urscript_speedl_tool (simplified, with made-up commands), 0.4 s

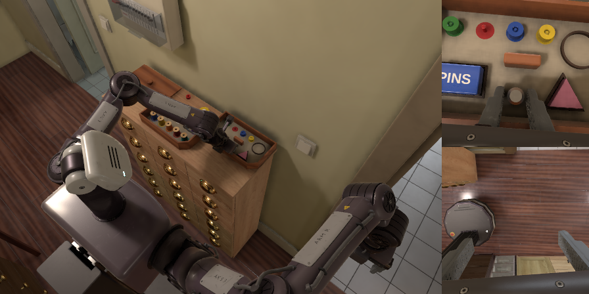R 317 809 212, 0 100 0, 80 0 -59, 110. L 15 1055 723, 31 88 36, 75 0 -66, 28. Base. Camera 1087, -2 83 56, 100 2 0

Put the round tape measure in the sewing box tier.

right: speedl(in_tool([0.000, 0.000, 0.000, 0.00, 0.00, 0.00]), a=5)
right: rq_move(0)
left: speedl(in_tool([0.013, -0.001, -0.024, 0.00, 0.00, 0.00]), a=5)
left: rq_move(189)
set_base([0.000, 0.000, 0.000])
